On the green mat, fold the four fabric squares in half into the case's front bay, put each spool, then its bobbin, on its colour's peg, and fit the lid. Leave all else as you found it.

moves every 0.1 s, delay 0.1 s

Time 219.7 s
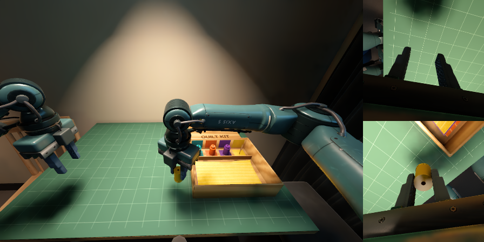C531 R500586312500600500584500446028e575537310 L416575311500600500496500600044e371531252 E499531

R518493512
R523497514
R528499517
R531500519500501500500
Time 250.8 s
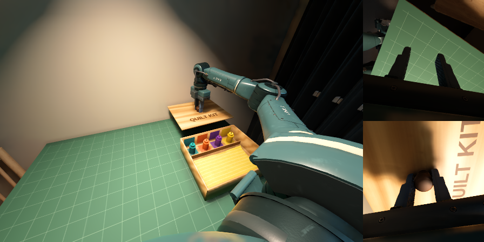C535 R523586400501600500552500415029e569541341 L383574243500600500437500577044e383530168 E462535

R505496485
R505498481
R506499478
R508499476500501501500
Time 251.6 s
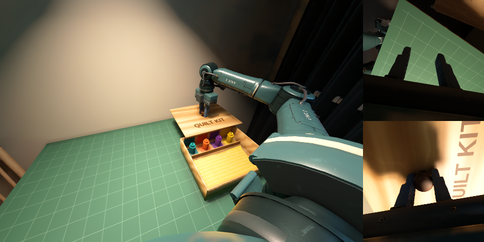C535 R529584382500600500551500414029e587541332 L383574243500600500437500577044e383530168 E462535

R510499468
R510499467
R510498467
R510498467
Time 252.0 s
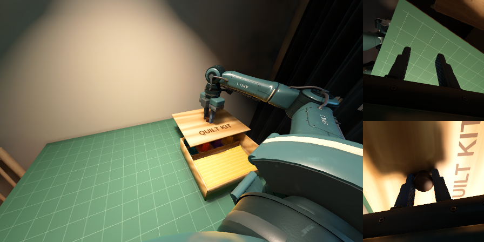C535 R533585369500600500552500414029e596541325 L383574243500600500437500577044e383530168 E462535

R509498467
R509499468
R509499469
R509499471
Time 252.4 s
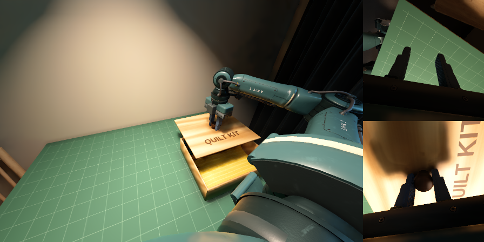C535 R537584355500600500552500414029e603541318 L383574243500600500437500577044e383530168 E462535

R509499473500501500500
R508499475e512503485
R507499477e509505486 Le501496499
R506498480
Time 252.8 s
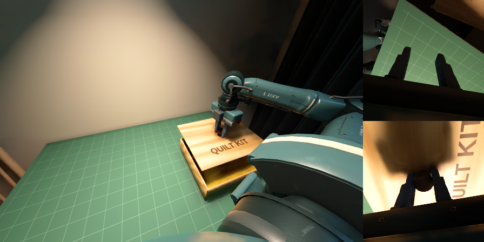C535 R541584346500600500551500414029e608541312 L383574243500600500437500577044e383530168 E462535

R505498483
R504500487
R502501490
R501502494
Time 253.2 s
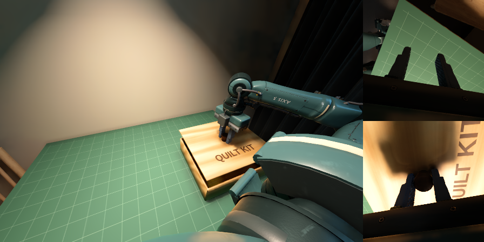C535 R543584338500600500551500414029e611543306 L383574243500600500437500577044e383529168 E462535

R501503497
R501504499
R500505500
R500505500
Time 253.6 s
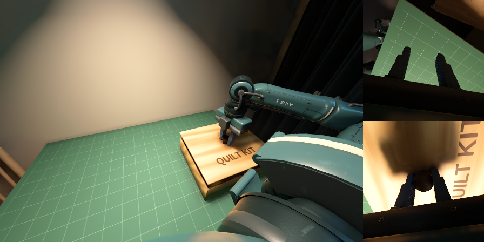C535 R544586337500600500551500414029e612543306 L383574243500600500437500577044e383529168 E462535

R500504500
R500502500
R500501500
hold
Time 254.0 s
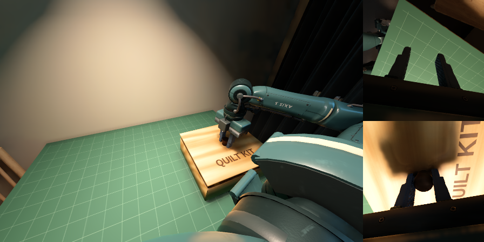C535 R544588337500600500551500414029e612542305 L383574243500600500437500577044e383529168 E462535

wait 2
R500499500
R500500500500500499500
R501501499
R501501499
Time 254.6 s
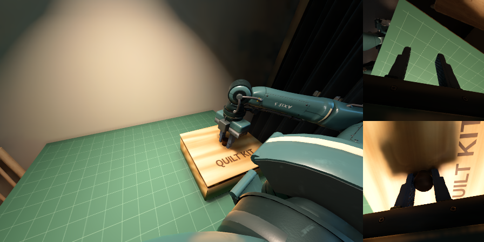C535 R544589337501600500551500414029e612542306 L383574243500600500437500577044e383529168 E462535

R501502499
R501502499
hold
R500500500
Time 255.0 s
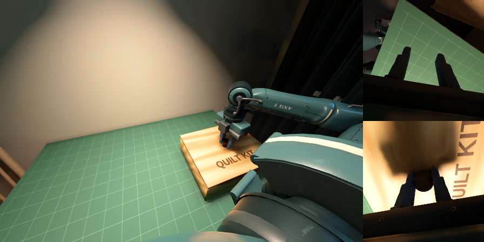C535 R544590336501600500551500414029e612542305 L383574243500600500437500577044e383529168 E462535

R500500500
hold
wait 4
R500500500
R500501500
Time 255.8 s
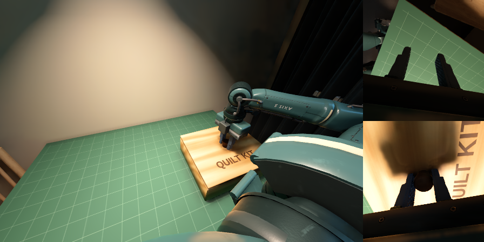C535 R544590336501600500551500414029e612542305 L383574243500600500437500577044e383529168 E462535

R500502500
R500502500
R500502499
R500502499
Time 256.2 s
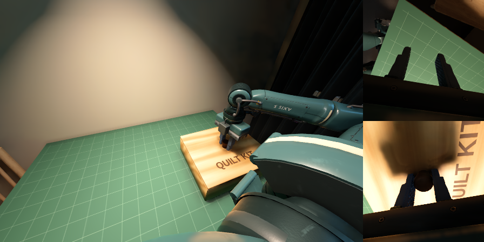C535 R544591336501600500551500414029e612542305 L383574243500600500437500577044e383529168 E462535

R500502500
R500503500
R500503500500500500500
R500504500
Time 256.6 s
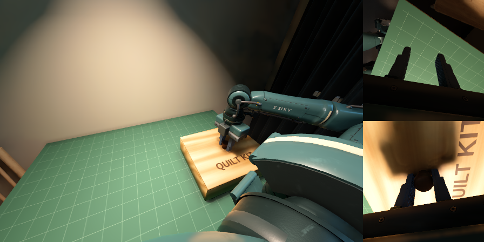C535 R544592336501600499551499414029e612542305 L383574243500600500437500577044e383529168 E462535

R500505500
R500506500
hold
hold
R500507500
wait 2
R500506500
hold
R500504500
R500503500
R500502500
R500500501
R500499501
R500498501
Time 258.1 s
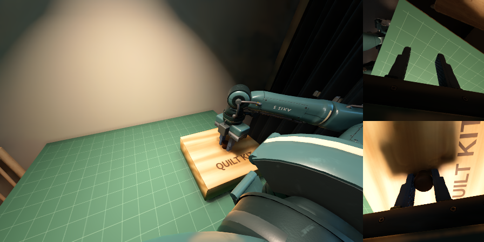C535 R544592336501600499551499414029e612542305 L383574243500600500437500577044e383529168 E462535

R500497500
hold
hold
R499498500
hold
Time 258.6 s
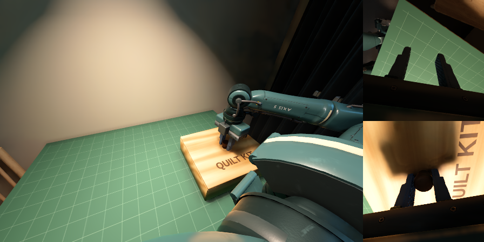C535 R544592337501600500551499414029e612542305 L383574243500600500437500577044e383529168 E462535

hold
R500498499
hold
R500497500
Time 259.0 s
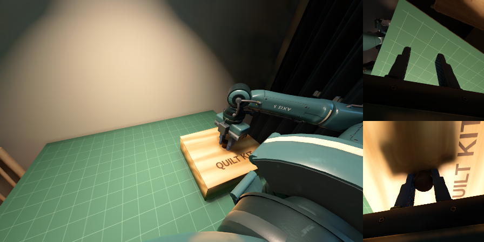C535 R544591336501600500551499414029e612542305 L383574243500600500437500577044e383529168 E462535

R500496500
R500496500
R500497499
hold
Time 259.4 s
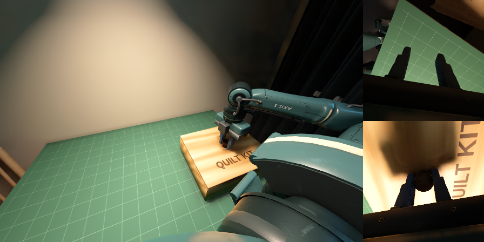C535 R544590336501600500551499414029e612542305 L383574243500600500437500577044e383529168 E462535

R500499500
R500500500
R500501500
R500502500
R500502500
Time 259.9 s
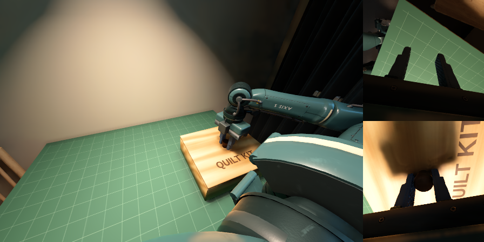C535 R544591336501600500551499414029e612542305 L383574243500600500437500577044e383529168 E462535

R500502500
R500502500
R500503500
R500503500
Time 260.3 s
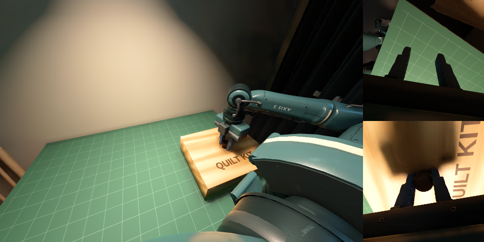C535 R544592336501600499551499414029e612542305 L383574243500600500437500577044e383529168 E462535

R500504500
R500505500
R500507500
R500508500
R500510500
R500511500
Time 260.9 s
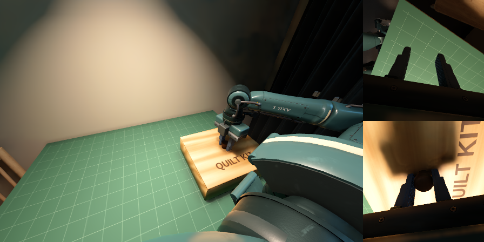C535 R544592337501600500551499414029e612542305 L383574243500600500437500577044e383529169 E462535

R500512500
R500513500
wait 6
R500512500
R500511500
R500509500
R500507500
